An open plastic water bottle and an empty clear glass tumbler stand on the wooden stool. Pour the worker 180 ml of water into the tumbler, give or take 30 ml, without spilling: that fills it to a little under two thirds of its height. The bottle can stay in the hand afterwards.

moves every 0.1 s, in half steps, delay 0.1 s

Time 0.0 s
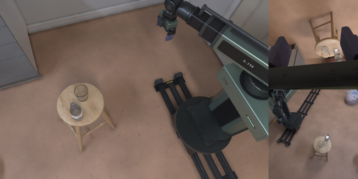C565 R557720432500600500537500407094e576671416

hold
R492500500504496500500
R480500501512490497500
R470498504516486495500
R464498502520482495500
R458494503524480495500
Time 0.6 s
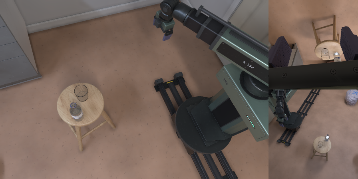C565 R551720433502599512547509412094e569671412

R454492499526478494500
R448490497526474494500
R440486496528472494500
R433482492532470494500
R429478484534468494500
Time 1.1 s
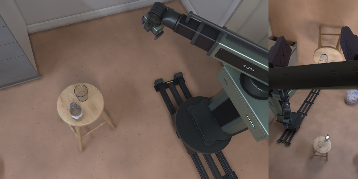C565 R535716432502592538568527432094e556671401

R425474479534468494500
R420470475534466494500
R416466467536464496500
R411462457536462496500
R411458447538460496500
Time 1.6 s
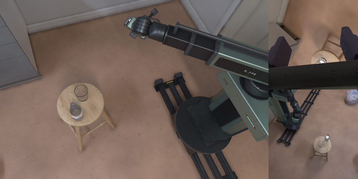C565 R513708423489575565587539470094e542671384

R408454440538460496500
R410452431538460496500
R411452423538460498500
R413452413538460498500
R416450405538462498500
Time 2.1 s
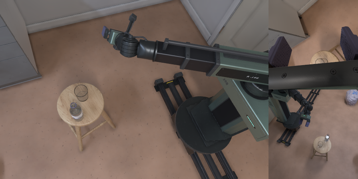C565 R488695403463549579591537519094e530671362

R422450399538462500500
R427450394538462500500
R435454392536464500500
R441456389534466502500
R449458389532468502500
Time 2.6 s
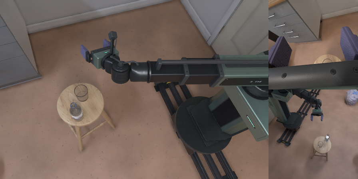C565 R468682373437523574578523559094e524671339

R457462390530472502500
R464466398528474502500
R470468404526474502500
R477472411524478503500
R481476421520482503500
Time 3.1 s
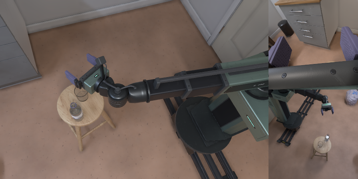C565 R459673345421504561561505579094e522671321

R487486447514486501500
R497494480
R500498498
hold
hold
R500502500
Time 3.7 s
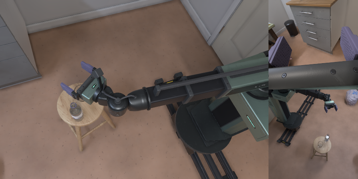C565 R457671338417500556556500583094e522671317

R500508500e500508500
R500516500e500518500
R500524500e500524500
R500528500e500530500
R500536500e500536500
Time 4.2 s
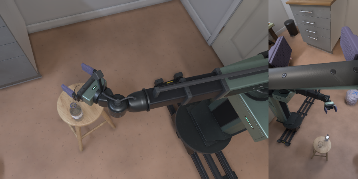C565 R457676338417500556556500583094e522676317

R500544500e500540500
R500550500e500544500
R500554500e500544500
R500552500e500542500
R500550500e500542500
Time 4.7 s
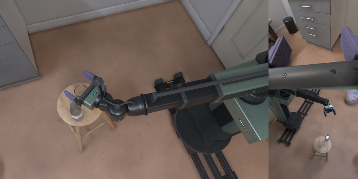C565 R457689338417502556556500583094e522688317

R500550500e500542500
R500548500e500542500
R500550500e500542500
R500550500e500542500
R500548500e500542500
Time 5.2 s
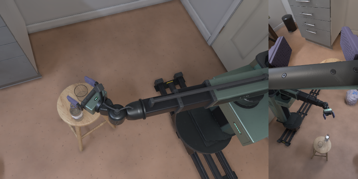C565 R457702338417502556556500583094e522701317

R500548500e500542500
R500550500e500542500
R500550500e500542500
R500550500e500542500
R500546500e500542500
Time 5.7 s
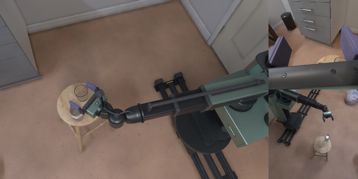C565 R457714338417502556556500583094e522713317

R500546500e500542500
R500548500e500542500
R500548500e500542500
R500548500e500542500
R500550500e500542500
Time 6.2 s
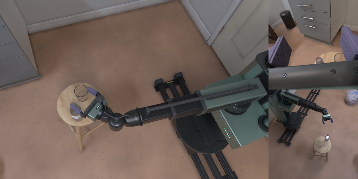C565 R457727338417502556556500583094e522726317

R500550500e500542500
R500550500e500542500
R500550500e500542500
R500548500e500542500
R500550500e500542500
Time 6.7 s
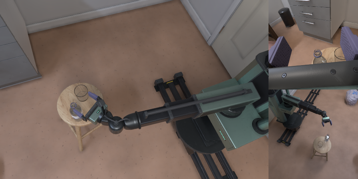C565 R457739338417502556556500583094e522738317

R500548500e500542500
R500548500e500542500
R500548500e500542500
R500544500e500542500
R500538500e500542500
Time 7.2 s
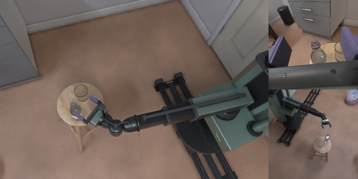C565 R457751338417502556556500583094e522751317

R500530500e500536500
R500522500e500524500
R500512500e500514500
Re500506500
hold
